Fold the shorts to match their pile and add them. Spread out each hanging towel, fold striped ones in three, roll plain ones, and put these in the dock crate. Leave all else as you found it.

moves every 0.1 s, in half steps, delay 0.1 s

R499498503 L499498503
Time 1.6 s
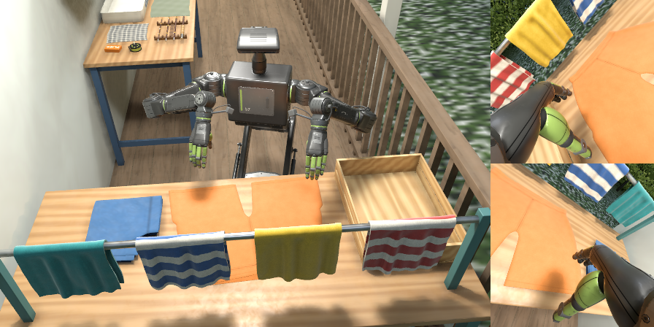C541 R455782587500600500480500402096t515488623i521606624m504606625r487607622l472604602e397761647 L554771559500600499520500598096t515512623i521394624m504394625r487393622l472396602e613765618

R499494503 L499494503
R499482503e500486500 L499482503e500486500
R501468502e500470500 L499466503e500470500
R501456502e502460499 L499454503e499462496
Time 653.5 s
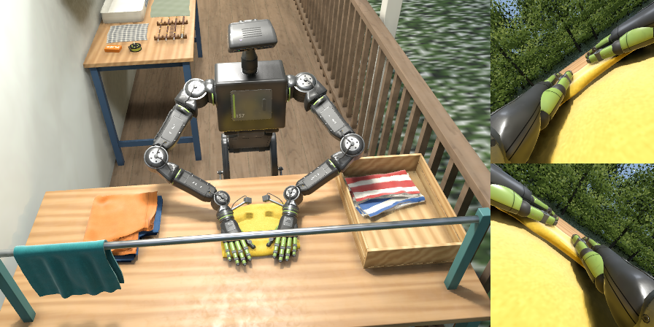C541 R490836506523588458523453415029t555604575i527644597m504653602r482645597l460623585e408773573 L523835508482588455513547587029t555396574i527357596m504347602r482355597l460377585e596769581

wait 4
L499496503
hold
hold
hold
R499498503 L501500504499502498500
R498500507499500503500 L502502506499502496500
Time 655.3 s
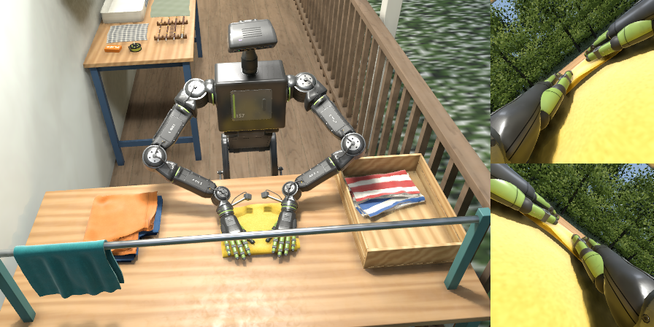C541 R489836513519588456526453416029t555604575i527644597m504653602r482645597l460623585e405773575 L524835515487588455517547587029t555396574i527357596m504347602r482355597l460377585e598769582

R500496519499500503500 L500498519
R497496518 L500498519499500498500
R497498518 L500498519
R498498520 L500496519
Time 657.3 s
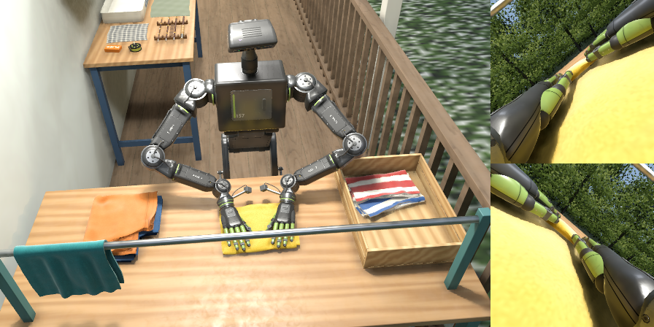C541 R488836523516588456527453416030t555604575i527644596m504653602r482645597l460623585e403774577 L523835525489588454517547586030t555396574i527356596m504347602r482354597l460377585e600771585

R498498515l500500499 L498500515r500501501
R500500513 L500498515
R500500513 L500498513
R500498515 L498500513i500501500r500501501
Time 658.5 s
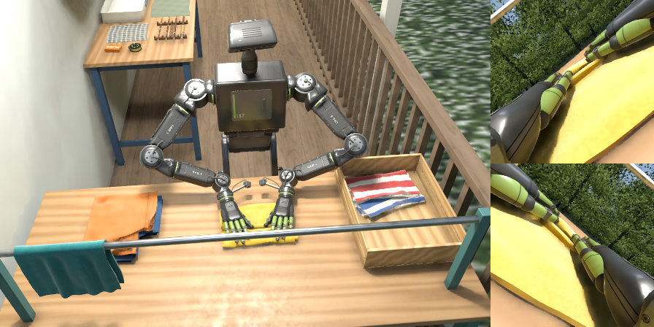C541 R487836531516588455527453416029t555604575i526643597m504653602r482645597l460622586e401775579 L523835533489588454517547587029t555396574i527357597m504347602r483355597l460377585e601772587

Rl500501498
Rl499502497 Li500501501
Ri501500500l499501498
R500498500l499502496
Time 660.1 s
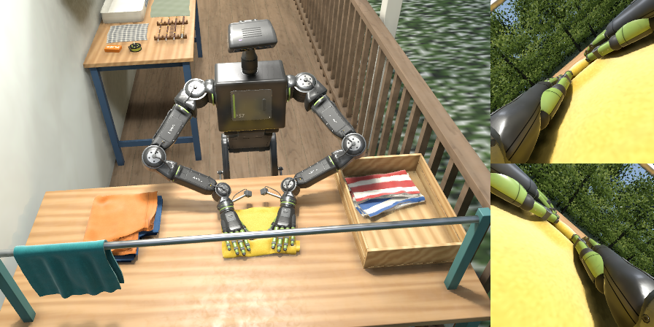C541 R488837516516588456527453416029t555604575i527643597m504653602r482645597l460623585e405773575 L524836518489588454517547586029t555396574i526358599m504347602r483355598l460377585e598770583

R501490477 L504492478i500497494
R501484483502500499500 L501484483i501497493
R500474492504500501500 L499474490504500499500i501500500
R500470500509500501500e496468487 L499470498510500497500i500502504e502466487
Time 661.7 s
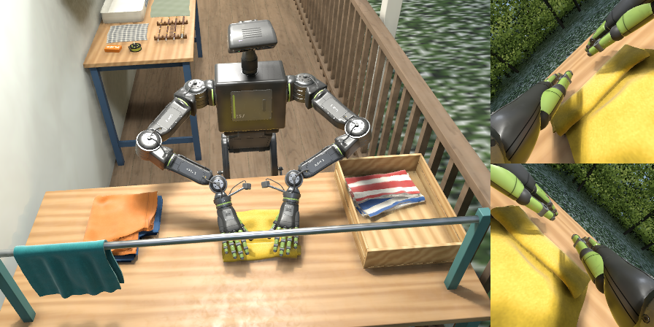C541 R485818507509598483530481407029t555604575i527643597m504653602r482645597l460623585e406748566 L526817510493598482520519596030t555396574i527356596m504347602r483355598l460378585e597745575

L501490496e494486495
R498498501
hold
hold
R503494495504500499500 L503494495503500501500
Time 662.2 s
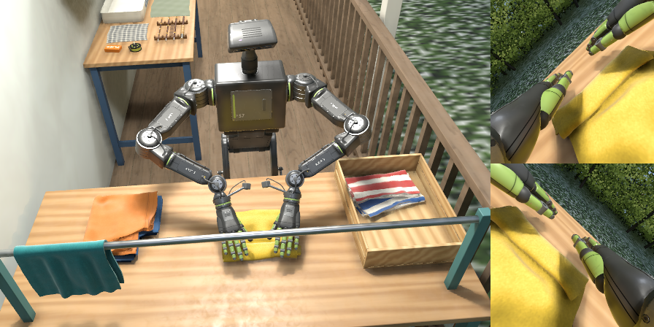C541 R485817506509598484530482406029t555604575i527643597m504653602r482645597l460623585e406747566 L526816509494598484520517597030t555396574i527356596m504347602r483355598l460378585e596743574

R502490487508502500500 L502490487507498502500
R503484476512502498500 L503486476512498505500
R505482469516502497500 L503484470516498505500
R506480467518502497500 L506480465516496505500
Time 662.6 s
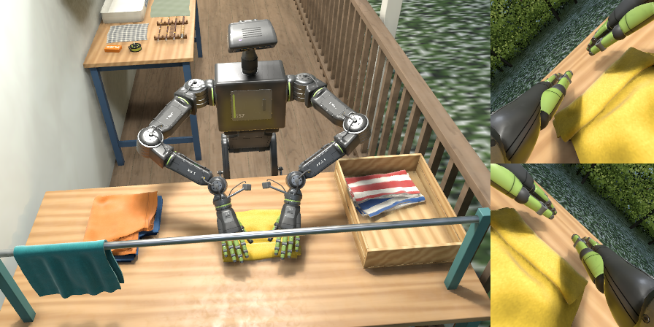C541 R485815502510599492529489405029t555604575i527643597m504653602r482645597l460623585e409743564 L526814505491599491518511598030t555396574i527356596m504347602r483355598l460378585e594739573

R505480469516504497500 L504480467516496505500
R505480469516504497500 L504480467516496505500
R505480469516504497500 L503480468514496504500
R505482475514502498500 L502482474512496505500e476492489
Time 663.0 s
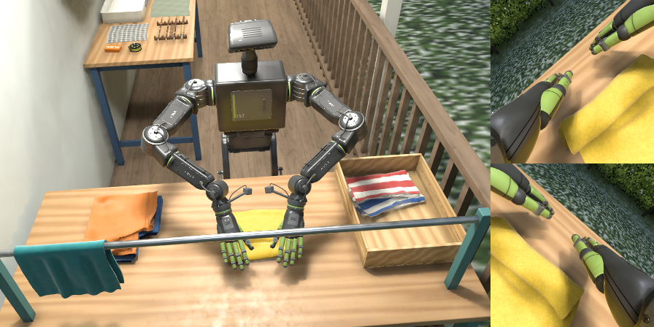C541 R487811495512599505527501404029t555604575i527643597m504653602r482645597l460623585e416740561 L527811498488599503515499599030t555396574i527356596m504347602r483355598l460378585e589736570

R503488484510502499500 L503488482509498503500
R501492491 L500492492
hold
hold
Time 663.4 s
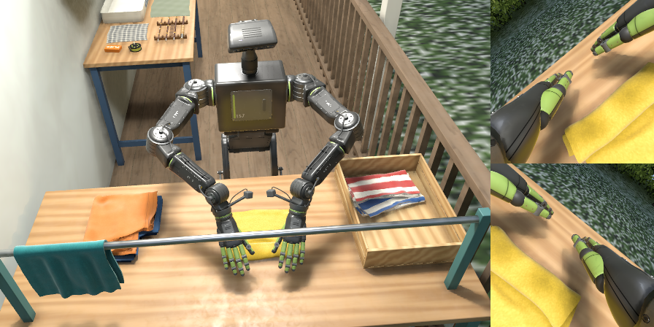C541 R488810492513599511526507404029t555604575i527643597m504653602r482645597l460623585e418740560 L527809494486599509514493599030t555396574i527356596m504347602r483355598l460378585e586735569

L501498504
hold
hold
Lt503502501i499502502
Lt519519512i498510511m500507507r500502502
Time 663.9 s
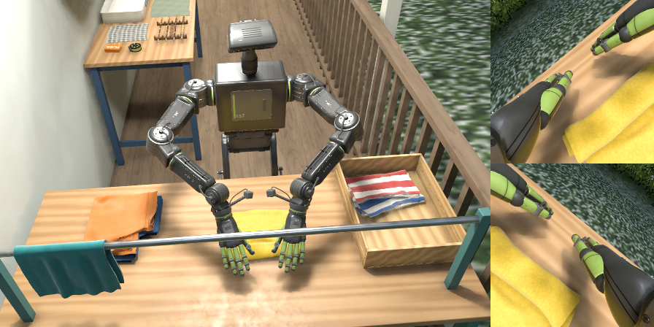C541 R488810492513599510525507404029t555604575i527643597m504653602r482645597l460623585e418740560 L527809494486599509514493599030t556396574i527357597m504347602r483355598l460378585e587735569

Lt522548530i496521519m500517515r502511510l502503504
Lt500576544i495528521m500533520r503521517l506508509
Lt457591540i496526516m500535516r504526518l510516515
Lt445572522i498516509m500526509r503520511l510516513
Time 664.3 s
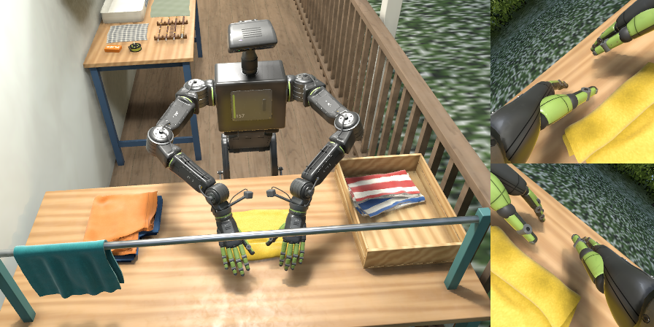C541 R488810492513599510525507404029t555604575i527643597m504653602r482645597l460623585e418740560 L527809494486599509514493599082t551483624i522388621m504383624r486379616l468388597e587735569

Lt458543505i499510505m500515503r502517507l506510508
Lt481519497m500507501r501511504
Lt489507498i500503501
Rt503498501i500499502
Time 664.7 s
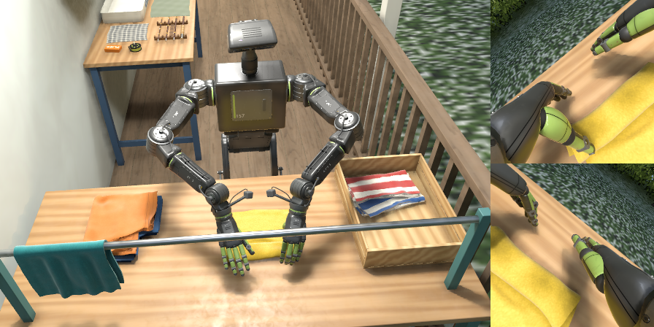C541 R487810492513599510525507404029t555604575i527643597m504653602r482645597l460623585e418740560 L527809494486599509514493599096t520511623i521394624m504393626r487392621l472398604e587735569

Rt519481511i498491510m500493506r500498502
Rt522452530i496479519m500481516r502489510l502497504
Rt500424544i495470522m500466520r504476519l506491510
Rt457409540i496472517m500467516r504469520l509489511
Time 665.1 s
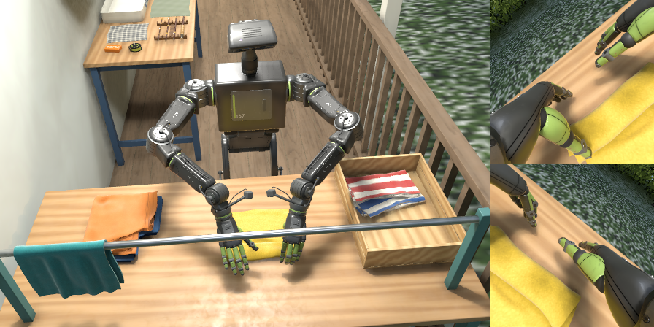C541 R488810492513599510525507404052t577562602i523624615m504635617r484634608l462620589e418740560 L527809494486599509514493599096t515512623i521397625m504393626r488393622l473399604e587735569

Rt445428522i498482509m500472508r503479512l509488511
Rt457458505r502484506
Rt481481497l503495504
Rt489493497l502496503
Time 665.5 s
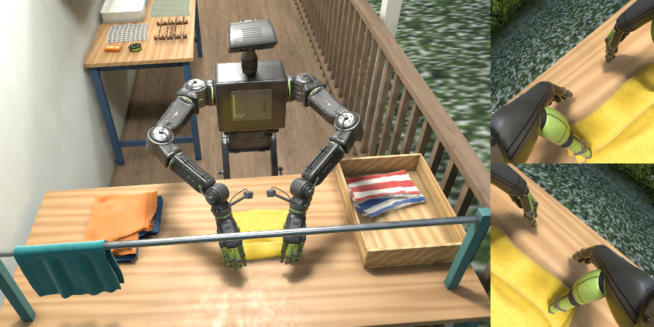C541 R488810492513599510525507404096t522491624i521606624m504607625r488608621l471606601e418740560 L527809494486599509514493599096t515512623i521397625m504393626r488393622l473399604e587735569

hold
Rt496499499
hold
hold
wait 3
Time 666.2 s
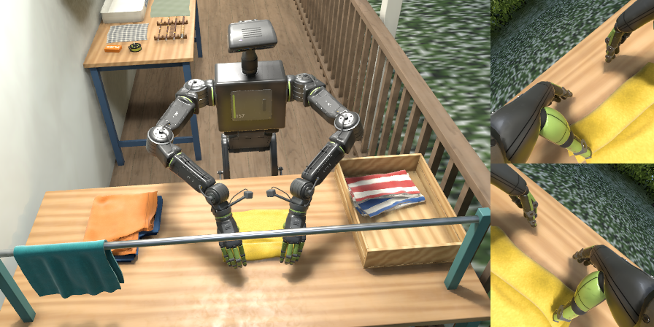C541 R488810492513599510525507404096t515488623i521606624m504607625r488607621l472604602e418740560 L527809494486599509514493599096t515512623i521397625m504393626r488393622l473399604e587735569

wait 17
Rt499511502i500491501m500493500r500493500l500496502 Lt500495501i500504500m500506500r500506500l500506503
R501500504t500519502i500483502m500487501r500487500l500491505 L499500503t500489501i500510500m500513500r500512500l500511505
R501502504502500499500i500485501m500487500r500487500 L499502503502500499500t500486501i500509500r500512500l500511505
R501504504t500513500i500488500m500488500r500487500l500494503 L499504503t500487500i500506499m500511500r500512500l500511502
R501504502503500501500t500512500i500489500m500488500r500487500l500492503 L499504503502500499500t500488500i500508499m500512500r500512500l500512501
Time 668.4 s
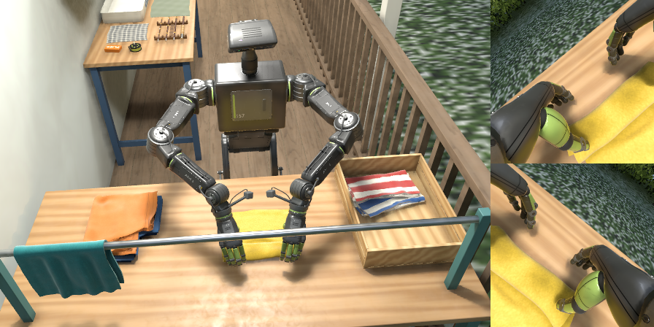C541 R488810492513599511526508404069t515507625i521589626m504592625r488592621l472595607e418740560 L527809494486599510514492599076t515498624i521408626m504406626r488407622l473412609e586736569

R501504502t500513500i500489500m500488500r500487500l500491502 L499504504502500499500t500487500i500510500m500512500r500512500l500511500
R501504504503500501500t500512500i500488500m499488500r500488500l500490501 L499504504502500499500t500487500i500510500m500512500r500512500l500510500
R501504504t500509500i500489500m499488500r500488500l500487500 L499504503502500499500t500489500i500511500m500512500r500512500l500504500
R501502502503500501500t500502500i500494500m500489500r500495500l500488500 L499504503504500499500t500490500i500511500m500512500r500511500l500504500
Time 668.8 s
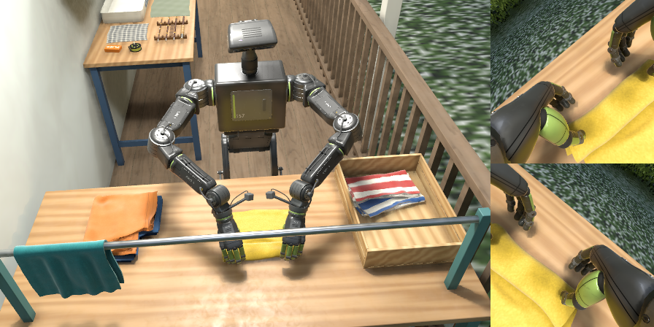C541 R488812493512598513525510404040t515521625i521574626m504577625r488576621l472582609e420741559 L527811495487598511514491599047t515483624i521420626m504422626r488422622l473425610e585737568

R499502503t500502500i500496500m500495500r500495500l500494500 L499504503t500498500i500505500m500506500r500505500
R501504504i500498500m500500499l500495500 L499502503502500499500t500498500i500506500m500504500r500503500
R501504504503498501500t500509498i500494499m500499499 L501502502i500503500
R501504504t500503499i500498499 L499504503502500499500t500492499i500506499m500503499
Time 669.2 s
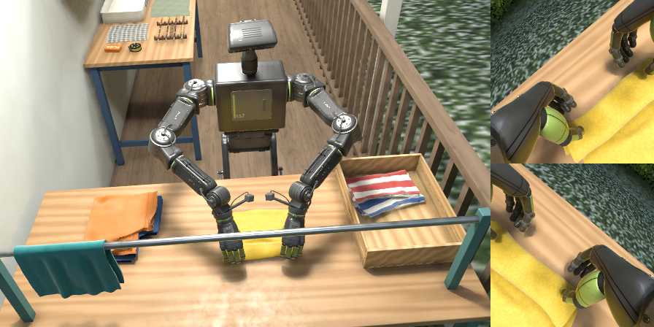C541 R488813493511598515526512404032t515524624i521569625m504572625r488571621l472573609e420742559 L527812495487598513514489598035t515479624i521429626m504429626r488429622l473427609e584738568

R501504502t501509498i500495499m500495500 L499504503t500496499i500503499m500502499
R501504502501500502500t500496501i500503501m500499501 L499504503502500499500t500499500i501500500m499500500
R501504502503500501500i500503501 L499504504502500499500i500498500m500499500
R499504504 L499504504502500499500
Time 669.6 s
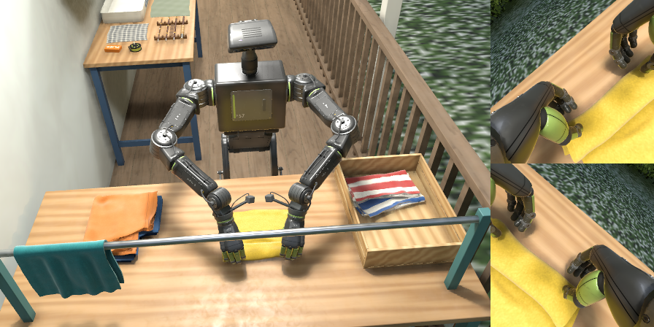C541 R488815493510598517526514404030t515524624i521569626m504570625r488571621l472573609e421743559 L527814495488598515514487598031t515476624i521430625m504430625r488429622l473427609e583738567

R499504504503500501500 L499504503501500497500
R501504504 L499502503501500497500
R501504502e510500497 L499502503502500499500
R501502502503500501500 L501502502502500499500
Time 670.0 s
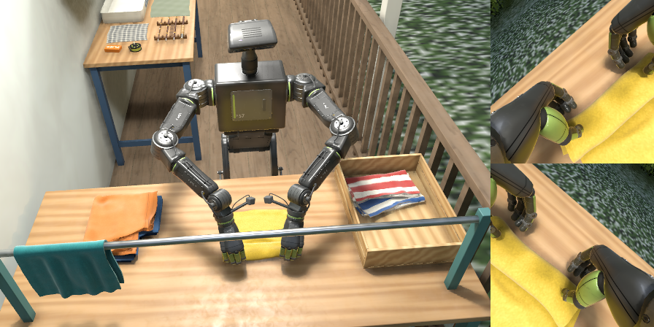C541 R488816493509598518526515405032t515523624i521570626m504570625r488571621l472573609e422743559 L526815495489598516514485598032t515476624i521430625m504430625r488429622l473427609e582739567

L501502502
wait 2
R499498503
hold
R499500503 L499498503
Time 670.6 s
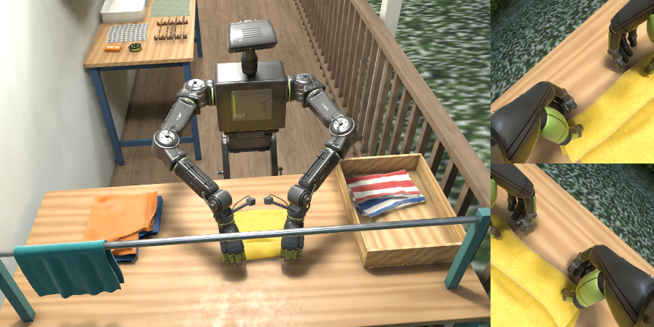C541 R488816493509598519526516405032t515523624i521570626m504570625r488571621l472573609e423743558 L526815495489598517514485598032t515476624i521430625m504430625r488429622l473427609e582740567

R501504504 L499504504
R501512504 L499510504
R501518504 L499516504
R499520504 L499520504
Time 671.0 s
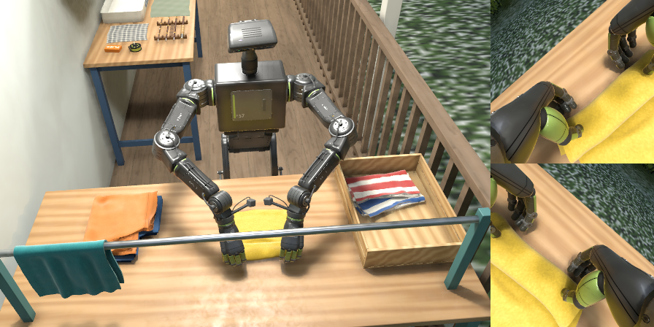C541 R488819493509598519526516405032t515523624i521570626m504570625r488571621l472573609e423744558 L526818495489598517514485598032t515476624i521430625m504430625r488429622l473427609e582741567

R499522504498502501500 L499522504
R501522504 L499520504
R501520504 L497518505
R499520504 L499516504502502499500t500501500
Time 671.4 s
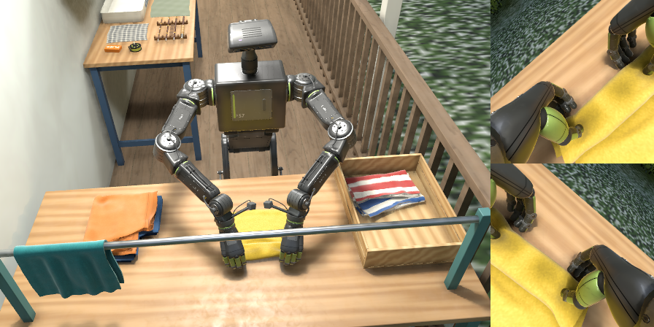C541 R488822493509598518525515404032t515523624i521570626m504569625r488571621l472573609e424746558 L526821496489598517514485598031t515476624i521430625m504430625r488429622l473427609e581743567

R499516504t500501500
R499514504 L501512502
R499512504m500502501 L501510502t500501501m500499501
R499510504 L501508504
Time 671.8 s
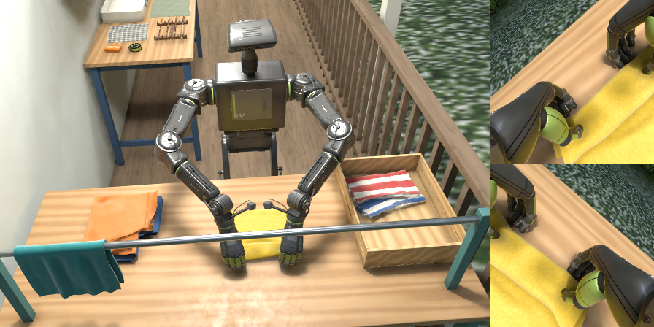C541 R488822493509598518525515404032t515522624i521570626m504569625r488571621l472573609e425747558 L526821495489598518515484598032t515477624i521430625m504431625r488429622l473427609e580744566

Rt500502500
R499508503m500503501
L501508504m499498501
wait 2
R498508507502498499500t500505500i500494499m500496500r500496500l500495500 L502508506502500499500t500495500i500504500m500505500r500505500l500504500
R497508511504498501500i500494500 L503508510504500501500
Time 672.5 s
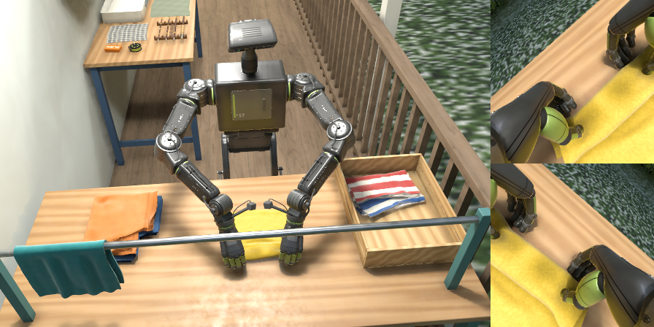C541 R488822493509598518525516405032t515523624i521570626m504570625r488571621l472572609e424747558 L526821495489598518515484598032t515477624i521430625m504430625r488429622l473427609e580744566

R497510511505498503500m500495500r500496500l500495500 L503508510506500500500t500495500m500505500r500505500l500504500
R497508511506500500500t499504500i500496500m500496500r500496500l500495500 L503508510508500500500t500495500i500504500m500505500r500505500l500505500
R499508509506500500500t499503500i500494500m500495500r500496500l500495500 L500508508508500500500t500496500m500505500r500505500l500505500
R497508509507500502500t500503500m500495500r500496500l501495500 L500508508506500500500t499496500i500504500m500505500r500505500l500506500
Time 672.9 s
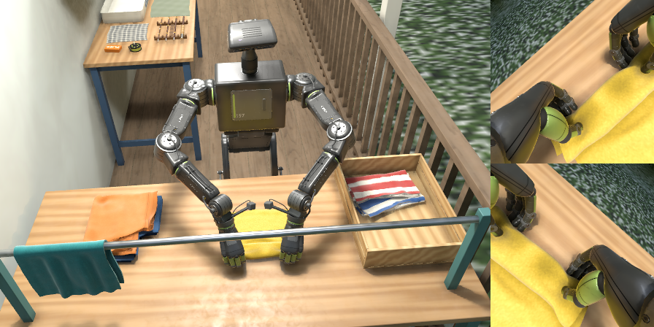C541 R488822495509597523526520405020t515528624i521563626m504564625r488566621l472565609e424747558 L527821497489597523515479597020t516471624i521435625m504437625r488436622l472433610e580744566

R499508509507498502500t500503500i500494500m500495500r500496500l501495500 L500508508506500500500t499496500i500504500m500506500r500505500l500506500
R499508509506498500500t499503500i500493499m500495500r500496500l500495500 L503508510506500500500t500495500i500504500m500506500r500505500l500506500
R499508509506500500500t499504500i500492499m500495500r500496500l500495500 L500508508506500500500t500495500i500505500m500506499r500506500l500506500
R497508509507500502500t499500500i500492499m500494500r500496500l500495500 L500508508508502500500t500499500i500505500m501507499r500506500l500506500
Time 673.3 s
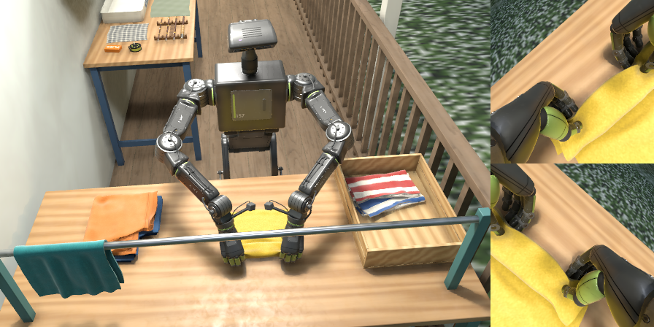C541 R488822495508596527526524407014t516529625i521558626m504559626r488560621l472558609e425747558 L527821497488595528514474596014t516469625i521439626m503442626r488443622l472441610e579745566

R499508509m500494500r500496500l500495500 L500508508i500506500m501507499r500506500l500506500
Ri500492499m500494500r500496500l500495500 Lt499500499i500507499m500507499r500506499l500506500
Ri500492498m500494499r500496500l500495500 Li500507499m500507499r500506499l501506500
Rm500493499r500495500l500495500 Li500507499m500507499r500505499
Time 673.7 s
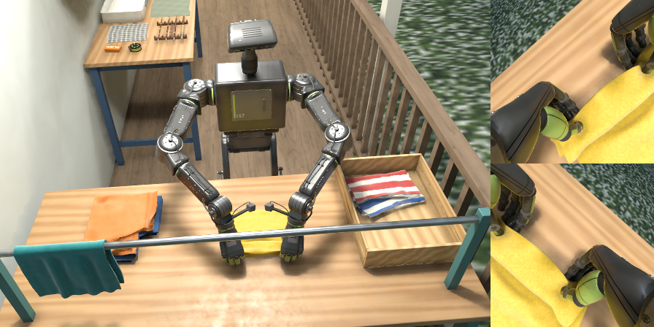C541 R488822496508595529526526407013t517525625i522553626m504554626r488556621l472553609e426747558 L526821497489595530515472595012t516472625i521443626m504446626r487449622l472448610e578745566

Rm500493499r500495500 Li500506500m500507499
Rt498510498i499497499m500498499r500493500 Li500507499r500502500
Rt499519496i499494498m501497498 Li500507498
Rt500526493i499490496m501495497 Lt500485497m501505497
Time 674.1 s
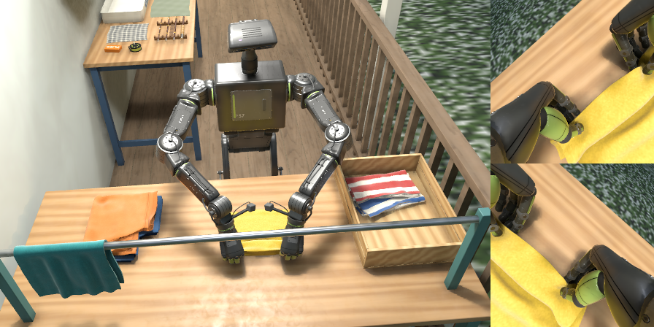C541 R488822496508595529526526407009t517525625i521547625m504550626r488549622l472549609e426747558 L526821498489595530515472595010t516475625i522448626m503450627r487453622l473451610e578745566

Rt500528492i499488495m501494497 Lt500477494i499509496m501507496
Rt500527491m500494497 Lt501471491i498512495m502509495
Rm500494497 Li498513495
Ri495492496m500494497 Lt501473491
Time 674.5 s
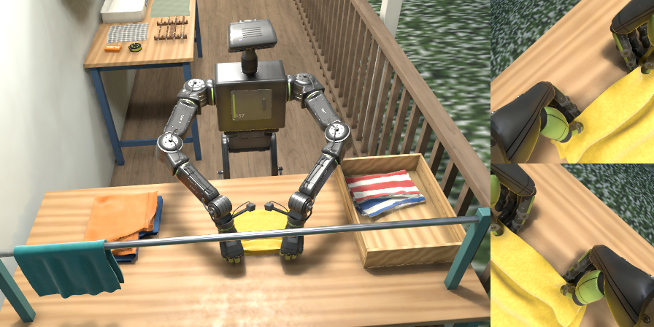C541 R488822496508595529526527407004t518528625i525545624m504549625r488547622l472549609e426747558 L526821498489595530515472595007t516472625i522449626m504451626r487453622l473451610e578745566

R499506503t500527491
R497502499496500499500m501494497 L502502499496500499500t501473491
R498498492492500500500i496489495 L505498494489498499500i498513495
R496494487487500500500 L505494490485498498500t501472491
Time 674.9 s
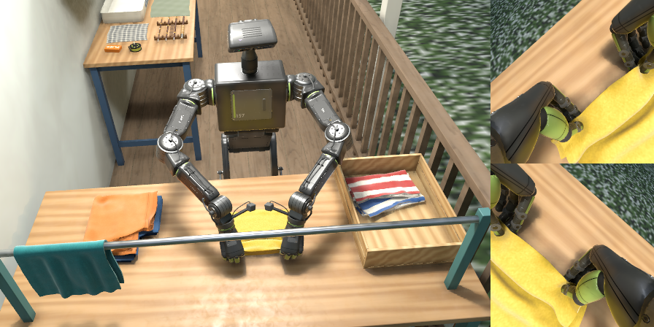C541 R488822496508596528526525407003t517530625i523548625m504549625r488547622l472549609e426747558 L527821497489595528515474595006t517471625i522450626m505451626r487453622l473451610e579745566

R497490482485502498500 L507492487482500497500
R497488482483502499500 L506488486480500498500i496512495
R497486484481502500500 L506486486480498498500
R498484486477502499500 L507486487479498498500
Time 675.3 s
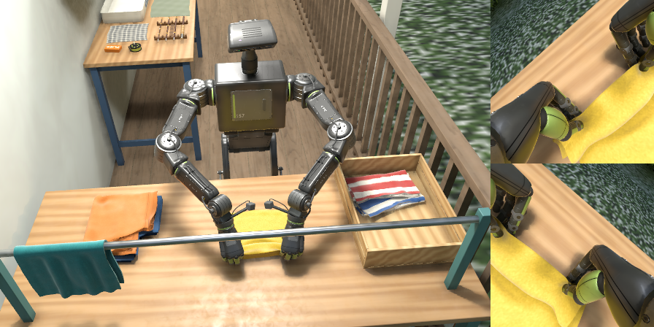C541 R488820492509598517526514404002t516531625i517548625m504548625r488547622l472549609e424746558 L527819494489598516514486598004t517469625i522450625m505451627r487453622l473451610e581743567

R496484487477502499500 L507486487477498499500
R495484489477502499500 L507484489477498499500i499514494e509484503
R496482493477502499500 L506482494477498499500
R496484499477500499500 L504484501479498498500
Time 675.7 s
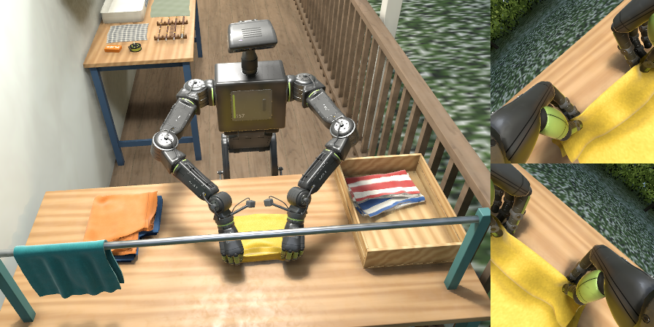C541 R488817488511599500525498403002t516531625i517548625m504548625r488547622l472549609e420745559 L527816490490599499513502599004t517468625i523449626m505450627r487453622l473451610e584739568

R495486504479500500500e483498505 L504486505479500498500
R495486506479502500500 L504484505479500498500t500475491i495514494
R495484506477502499500 L502484508477498499500
R496484508477502499500 L504484507476498497500
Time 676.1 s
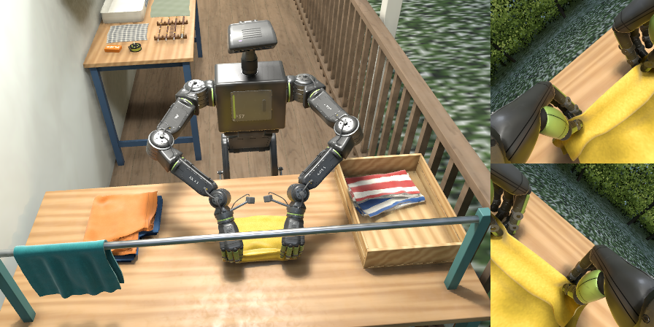C541 R488814488512598482524480405002t516532625i517548625m504549625r488547622l472549609e416746561 L527813490491598481512520597003t517467625i523449626m505450627r487453622l473451610e589742570

R494486508479502498500 L503486510479498498500
R495484510477502499500 L504486511479498498500
R494486514477502499500 L503486516477498499500
R496486520477502499500 L504486520477498499500
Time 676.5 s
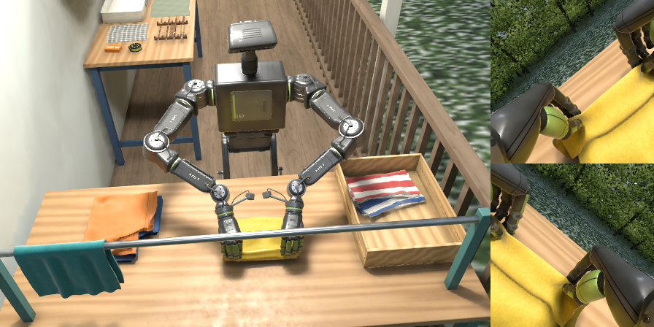C541 R488811489512594468523466409002t516532624i517549625m504549625r488547622l472549609e411751564 L527810491492594468512533594003t517467625i523448626m505449627r487453622l473451610e593746573

R495488525477502499500 L503488524477498499500e519520515
R496490526479502498500 L502492527479498498500
R494494527481502500500 L503494529480498498500
R494498527483502499500 L503496529482498497500
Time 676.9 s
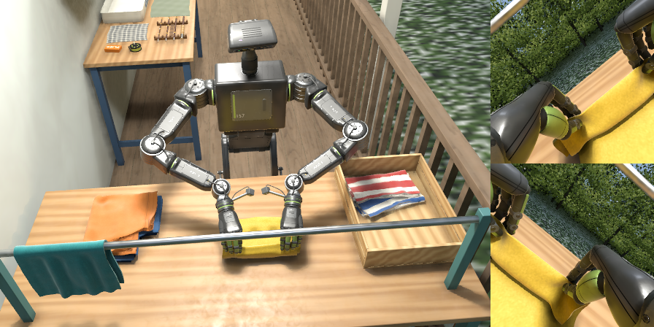C541 R488809494513588454522452415002t516532624i517549625m504549625r488547622l472549609e407756567 L527808496492588453511548587003t517466625i523448626m505449628r487453622l473451610e597751575

R494496527483502499500e490516509 L501496529483498499500
R494498527483502499500 L501498529485498498500
R494498529485500500500 L503500529485500498500
R494502529487500500500 L503502529485500500500
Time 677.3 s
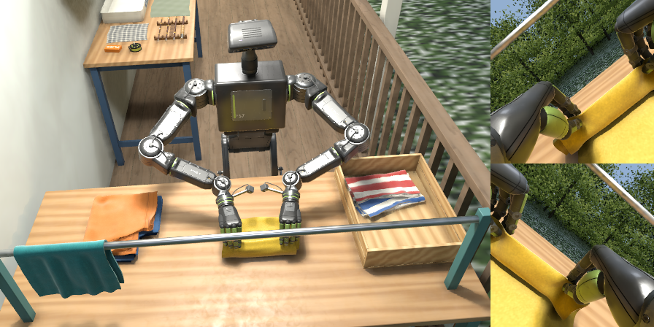C541 R487809499514581444521442421002t516532624i517549625m504549626r488547622l472549609e405760569 L527808502494582443511558581003t517466625i523448626m505449628r487453622l473451610e599756578

R494504527487502500500 L503504529487498500500
R496508526487502500500 L502506527489498499500e502514506
R495508525489502499500i502486494 L502508527489498499500
R493508525492502500500 L500510527491500499500
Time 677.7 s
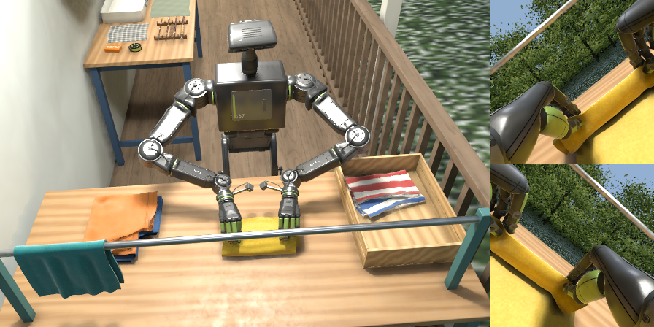C541 R487810505514576437520435426002t516533624i517549625m504549626r488547622l472549609e404765572 L526809507494576436511565576003t517466624i523448626m505449628r487453622l473451610e600760580

R495510525492500500500 L501512525493500498500
R499512525494500500500m500493497 L499512523494500500500
R499514523496500499500i494488495 L498512521
R499510517 L500512519496498499500
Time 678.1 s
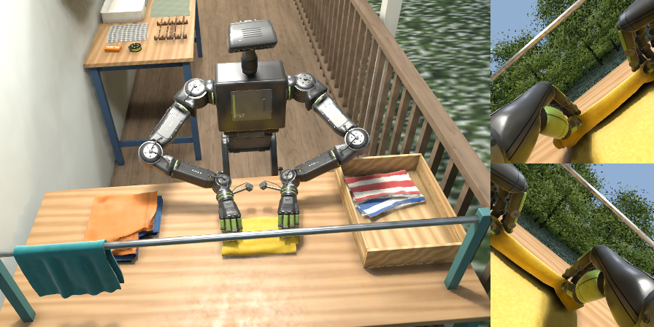C541 R486813510514573433519432430000t519533624i526548625m504548625r488547622l472549609e403768574 L526812512494573432511568572003t517466624i523448626m505449628r487453622l473451610e600764581

R499508511498500501500t499523492 L500508513
Ri496487494e503498497
hold
Rm502494497
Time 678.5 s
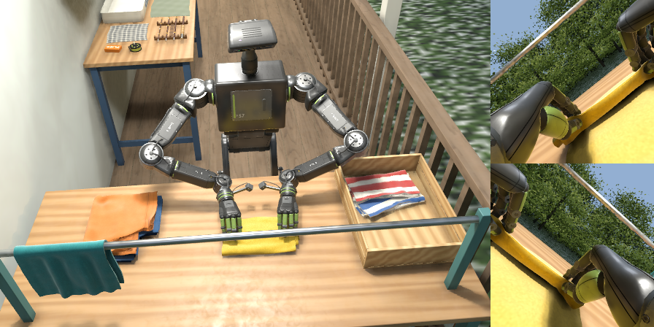C541 R486815511514572432519431430000t518533625i526548625m503548625r488547622l472549609e403769574 L526814514495572431510569571003t517466624i523448626m505449628r487453622l473451610e600766582

hold
hold
Ri493488495
hold
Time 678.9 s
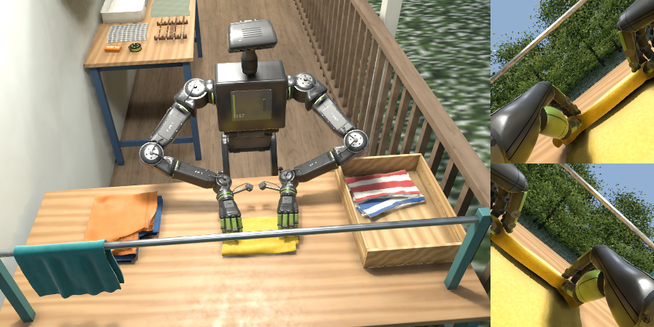C541 R486815511514572432519431430000t518533625i526548625m505548626r488547622l472549609e403769574 L526814514495572431510569571003t517466624i523448626m505449628r487453622l473451610e600765582

R500498500 L500498500
R499500498 L501500497
R499502496 L500502494500502500500
R500504492 L500504492
R501504489498502501500 L501504489e494496494
